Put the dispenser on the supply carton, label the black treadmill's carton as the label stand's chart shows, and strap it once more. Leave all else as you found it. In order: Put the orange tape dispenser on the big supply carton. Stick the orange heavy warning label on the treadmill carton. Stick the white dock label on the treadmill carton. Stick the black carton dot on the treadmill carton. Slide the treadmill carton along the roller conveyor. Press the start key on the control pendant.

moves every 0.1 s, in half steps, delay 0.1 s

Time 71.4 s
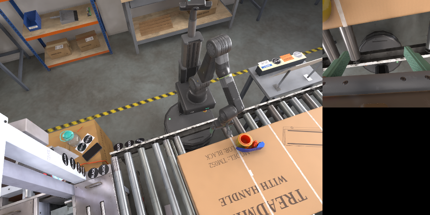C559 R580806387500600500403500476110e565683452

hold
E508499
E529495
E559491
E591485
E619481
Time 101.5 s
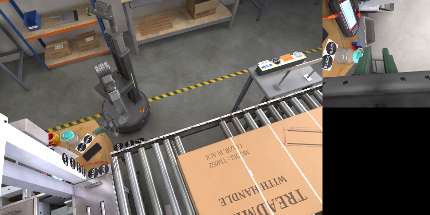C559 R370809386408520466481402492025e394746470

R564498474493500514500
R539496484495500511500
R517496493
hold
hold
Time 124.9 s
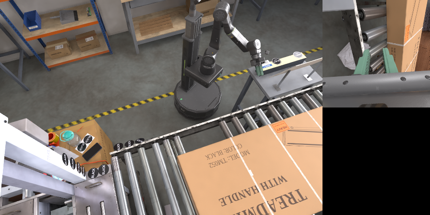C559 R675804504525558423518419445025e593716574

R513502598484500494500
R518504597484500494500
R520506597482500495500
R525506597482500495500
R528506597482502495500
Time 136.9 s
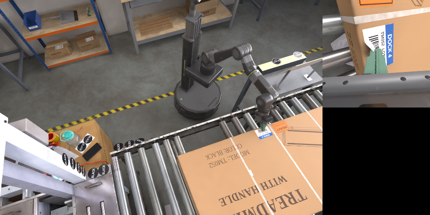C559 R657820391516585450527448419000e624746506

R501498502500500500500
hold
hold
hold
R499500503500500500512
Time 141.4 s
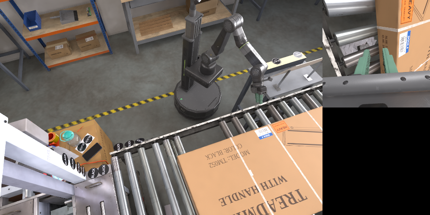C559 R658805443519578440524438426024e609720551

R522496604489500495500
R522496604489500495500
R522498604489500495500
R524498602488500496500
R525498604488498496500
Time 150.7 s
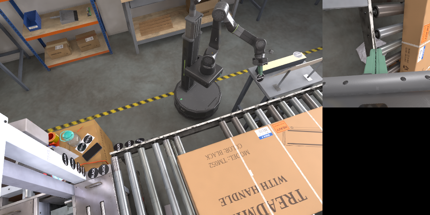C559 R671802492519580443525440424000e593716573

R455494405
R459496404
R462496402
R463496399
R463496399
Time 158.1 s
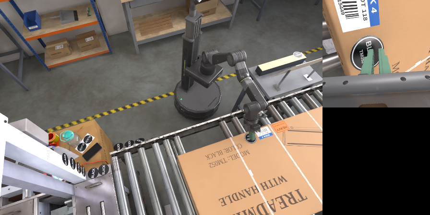C559 R635819377518583447526444421009e614750498

R489512537
hold
R496512512
hold
hold
R497502509
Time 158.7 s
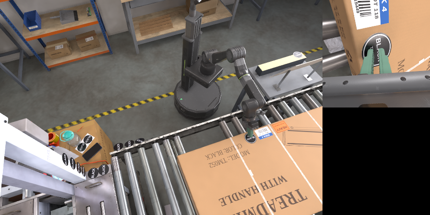C559 R633819381518583447526444421009e613747501

R497488509504500502490
R506476498500500500500
R521466481491500497500
R533476463479500495500
R544490451472500490500
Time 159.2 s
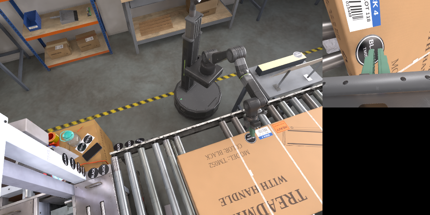C559 R637814377519579442525439425000e614748501

R541504450474500491500
R531516457481500494500
R520524472488500496500
R510528486
R502528496
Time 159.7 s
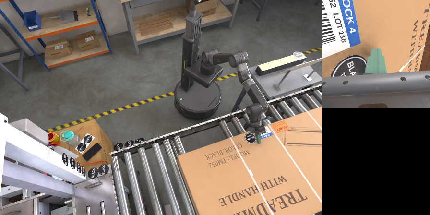C559 R645819366523568431521427435000e618755496

R500530500
R498532501
hold
hold
E497499
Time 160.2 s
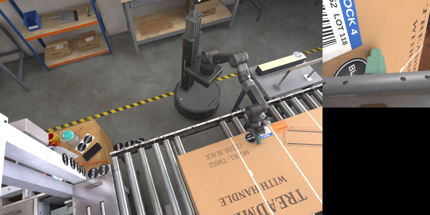C559 R645820366523566429521425437000e618755495

E483497
E456494
E423489
E392485
E369482
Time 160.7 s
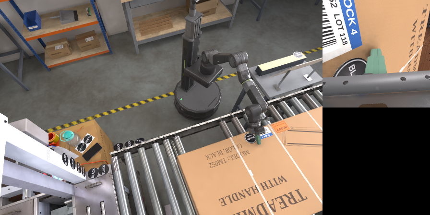C559 R645820366523566429521425437000e618755495

E355480
E352480
E361481
E380484
E408487
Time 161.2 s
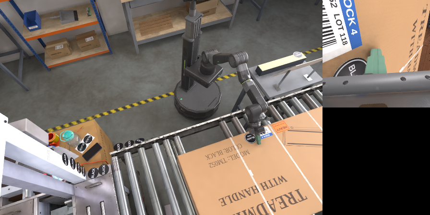C559 R645820366523566429521425437000e618755496

E443492
hold
hold
hold
hold
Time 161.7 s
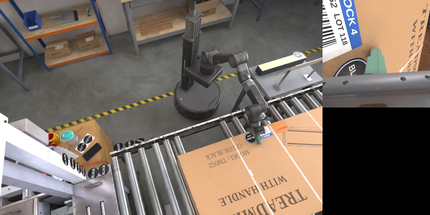C559 R645820366523566429521425437000e618755495

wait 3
B499498500
B497494500
B494489500
B490483500
B487478499
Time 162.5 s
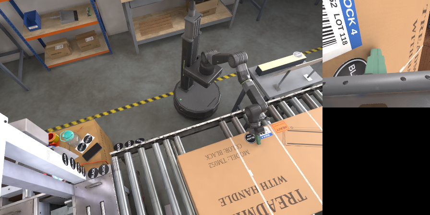C559 R644820366524566429521425437000e614755494

B485473498
B482468498
B480464499
B478460499
B476456499
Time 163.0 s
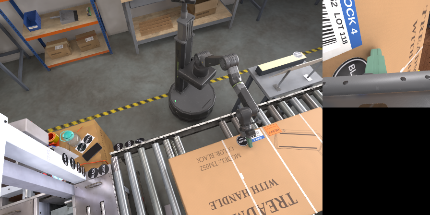C559 R624820360525566429521425437000e593755487

B473453500
B471449501
R488532495 B470446501
B469444500
B468442500
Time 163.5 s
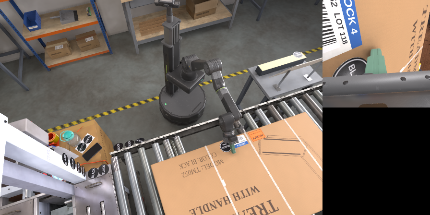C559 R594820350525566429521425437000e563755477

B466440500
B465438499
B465437499
B465436500
B464436500
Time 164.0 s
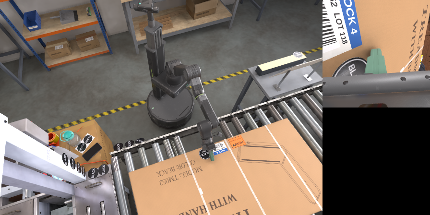C559 R557820338525567430521425437000e525755465

B464437500
B465438500
B466439500
B467440500
B468442500
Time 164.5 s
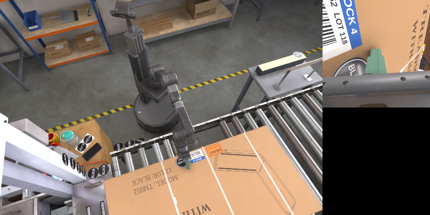C559 R518820326524567429521425437000e488755453

B469445501
B471448501
B473450500
B474454500
B476458500
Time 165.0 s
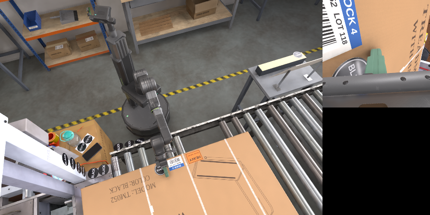C559 R486820315524567430521426436000e456754443

B479462500
B481466501
B483470501
B486475500
B489480500
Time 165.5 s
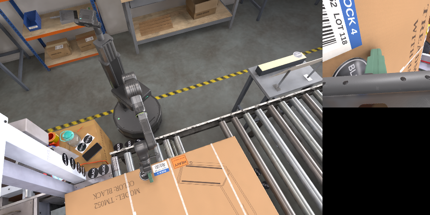C559 R464820308523567429521426437000e437754436

B492485500
B495490500
B498496500
hold
hold
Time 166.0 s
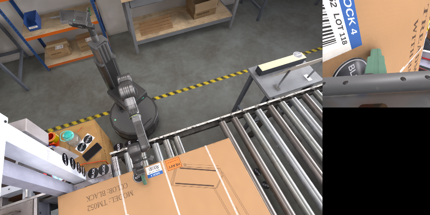C559 R457820306523567429521426436000e431754434

R502502499500500500500
hold
hold
hold
R493514498
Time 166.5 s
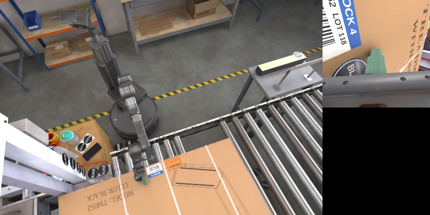C559 R458820306523567429521426437000e431754435

R484524494
R466528489
R450530483
R436530478
R429530476
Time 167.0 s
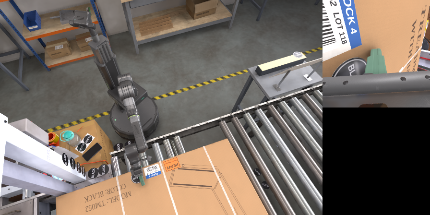C559 R451820304525565428521424438000e428755433

R427530477
R431530478
R443530481
R454530484
R466530489
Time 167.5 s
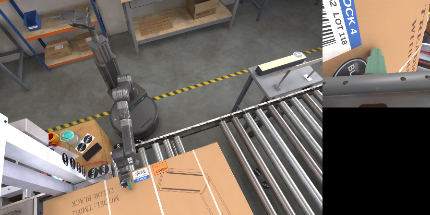C559 R433820298524565428521424438000e420757429

R477530494
R491530496
hold
hold
hold
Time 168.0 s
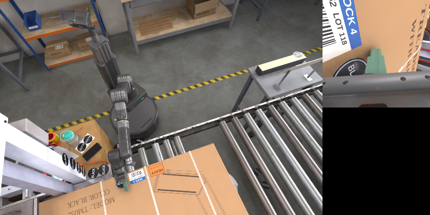C559 R430820297523565428521424438000e418758429

hold
hold
hold
hold
R504512501
R502490501
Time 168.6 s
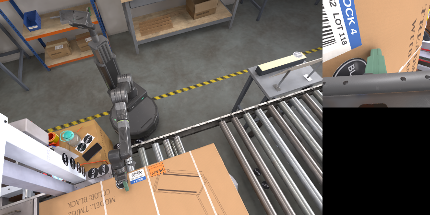C559 R430820297523565428521424438000e418758429

R494464510
R482442526502500501500
R462456556504502501500
R445484578504504501500
R437498588504504501500
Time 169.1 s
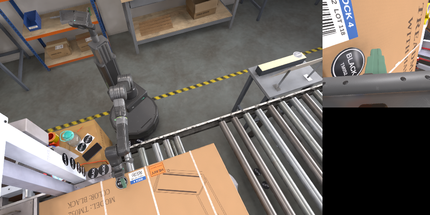C559 R424812305522568430521427435000e414747438

R438500590507504502500
R438500590507504502500
R440500589507502502500
R438500590507502502500
R438500590506504500500
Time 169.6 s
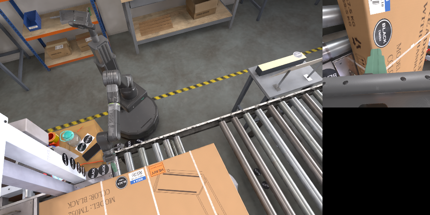C559 R407812329519572433520431431000e407733455

R438500590506504500500
R438500590507504502500
R438500590507504502500
R437500588507502502500
R437500586507502502500
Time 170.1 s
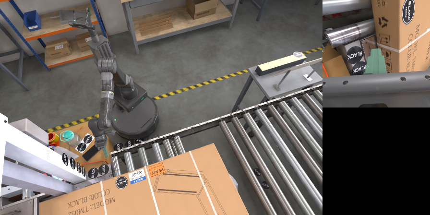C559 R389812353516576436518435426000e401724472

R436502584507504502500
R436506574504504501500
R433510564504504501500
R430514553507504502500
R426518541507504502500
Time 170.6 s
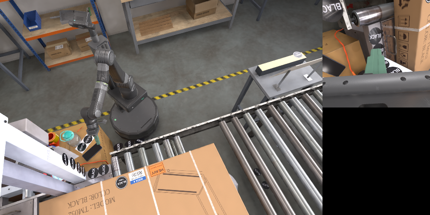C559 R371814373513579439516438423000e397721482

R425526529504506501500
R422530520504506501500
R419532508504506501500
R416536496504506501500
R415542484502506501500
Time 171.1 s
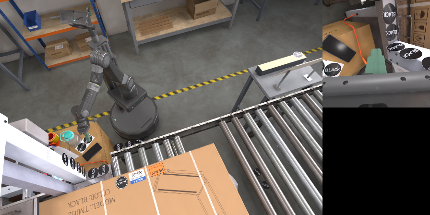C559 R349822378509581443512442420000e387724475

R413544477502506501500
R411546473504506501500
R411546473502506501500
R411546471502506501500
R413548470502506501500
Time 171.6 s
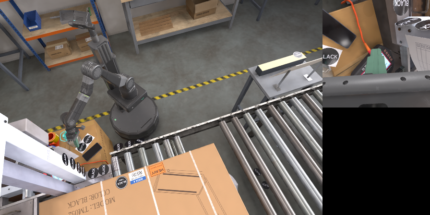C559 R324835371506583445508444417000e372736460

R421552464502506501500
R431556455
R445562445501502502500
R457564441
R469552448
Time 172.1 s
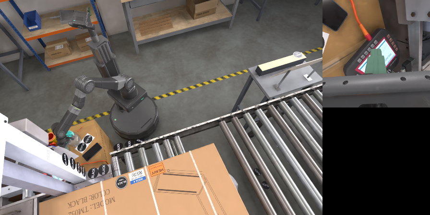C559 R305851359504585447506447416000e358754445

R479536462
R490516480
hold
hold
R502498501
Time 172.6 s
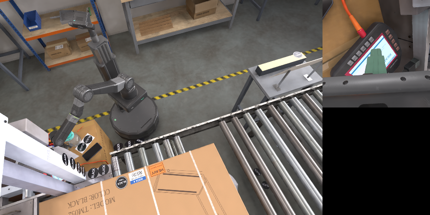C559 R301858352504584446506446416000e356761441

hold
hold
R502498499
hold
R502500499
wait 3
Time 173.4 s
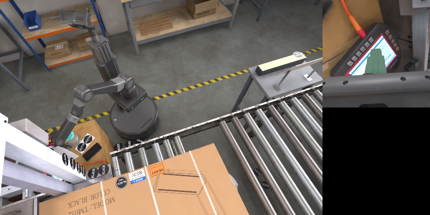C559 R301858351504584446506446416000e356761440

R502508493
R504520484
R508532475
R510540468
R508540469
R506538478
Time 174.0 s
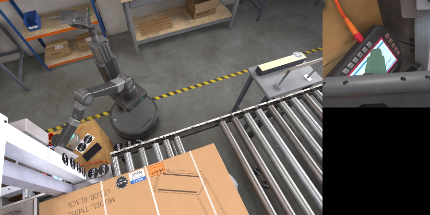C559 R302866345504584446506446416000e355769435

R504534486
R502528491
R501524496
R501520498
R502518499
